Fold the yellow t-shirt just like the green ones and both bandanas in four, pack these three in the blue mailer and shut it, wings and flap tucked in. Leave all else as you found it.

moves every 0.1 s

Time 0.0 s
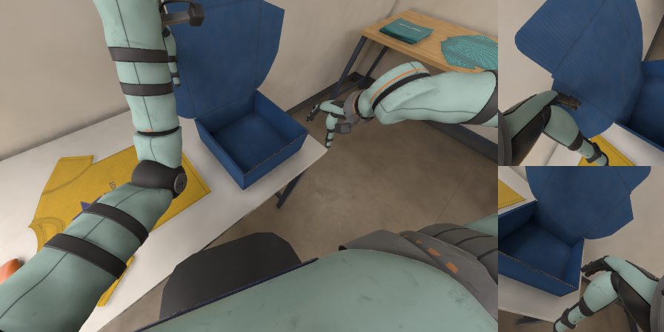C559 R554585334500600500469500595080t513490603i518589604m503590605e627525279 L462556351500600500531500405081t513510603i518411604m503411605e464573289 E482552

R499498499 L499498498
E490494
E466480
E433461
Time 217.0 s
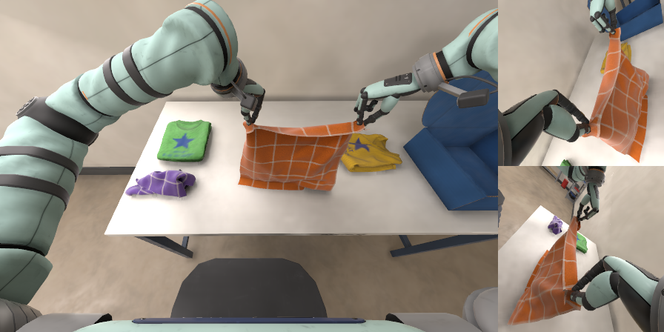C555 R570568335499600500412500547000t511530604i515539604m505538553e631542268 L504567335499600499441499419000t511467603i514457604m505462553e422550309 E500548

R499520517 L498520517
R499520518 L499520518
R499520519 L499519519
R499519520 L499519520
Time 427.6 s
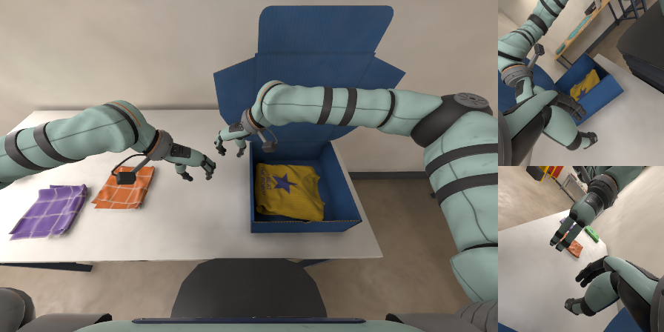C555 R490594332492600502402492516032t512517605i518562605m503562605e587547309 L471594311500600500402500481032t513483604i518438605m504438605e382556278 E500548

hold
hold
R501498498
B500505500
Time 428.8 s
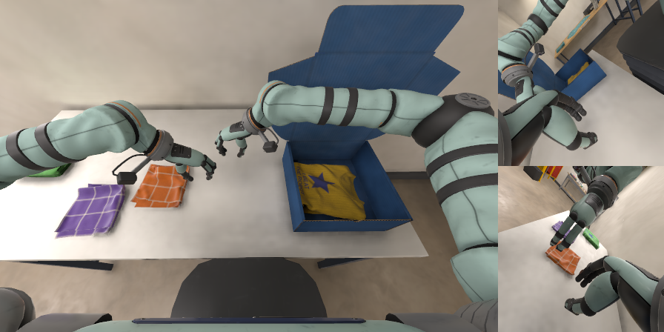C555 R490594332492600502402491516032t512517605i518562605m503562605e591547310 L470594311500600500402500481032t513483604i518438605m504438605e385556279 E500548

B498566501
B498567501
B498565501
B498562501
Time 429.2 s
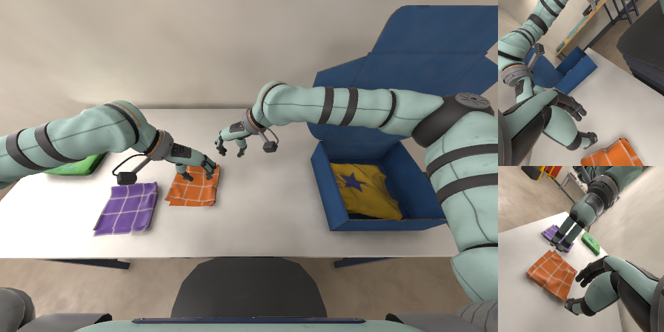C555 R491594332492600502402492516032t512517605i518562605m503562605e592547309 L471594311500600500402500481032t513483604i518438605m504438605e386556279 E500548

B498557501
B499550501
B499543501
B499535501
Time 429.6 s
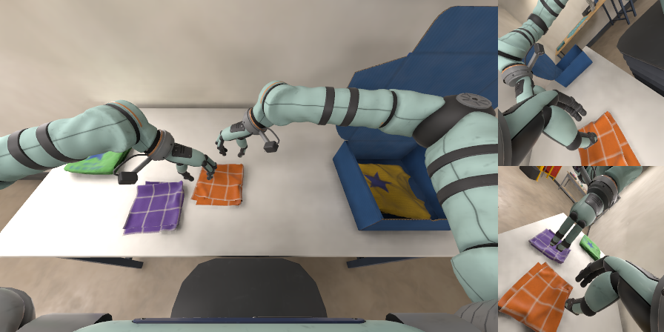C555 R491594332492600502402492516032t512517605i518562605m503562605e591547309 L471594311500600500402500481032t513483604i518438605m504438605e385556279 E500548

B499526501
B500516500
hold
hold
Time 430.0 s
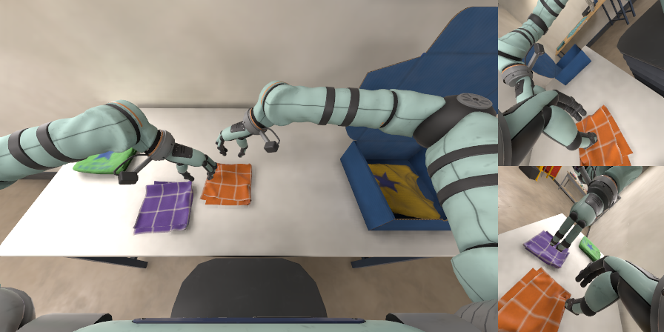C555 R492594332492600502402492516032t512517605i518562605m503562605e590547309 L472594311500600500402500481032t513483604i518438605m504438605e384556279 E500548

hold
hold
hold
hold
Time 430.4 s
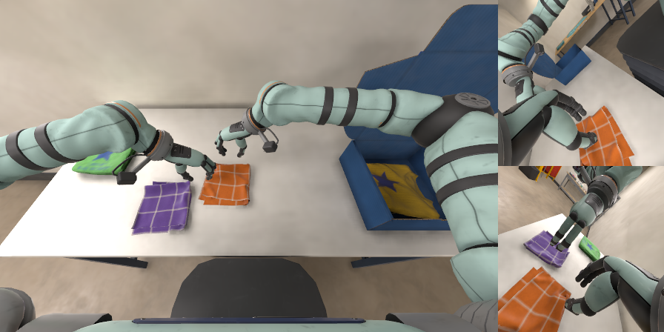C555 R491594332492600502402492516032t512517605i518562605m503562605e587547309 L471594311500600500402500481032t513483604i518438605m504438605e382556278 E500548

hold
hold
hold
hold
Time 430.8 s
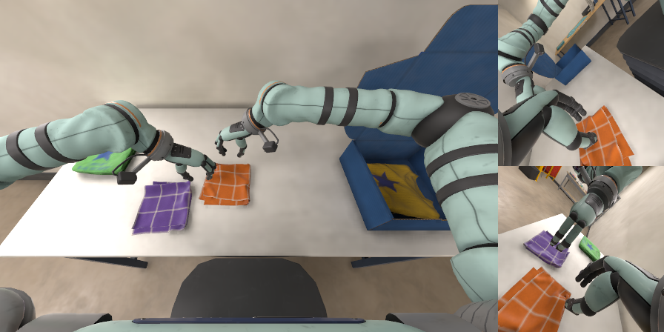C555 R491594332492600502402492516032t512517605i518562605m503562605e587547309 L471594311500600500402500481032t513483604i518438605m504438605e382556278 E500548

hold
Lt500503501i500495501m500504498
Lt500512501i498486501m500517487
Lt500521500i496478499m501522473
Lt500523498i495479497m502519463
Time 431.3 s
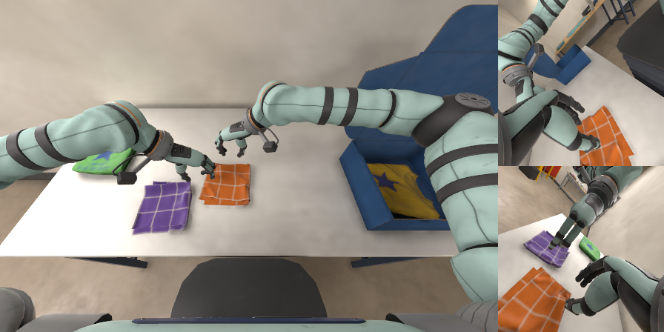C555 R491594332492600502402492516032t512517605i518562605m503562605e588547309 L471594311500600500402500481038t513490605i517429607m504450597e382556278 E500548

Lt500517498m501509474
hold
Li500498500m500500495
Lm500499496
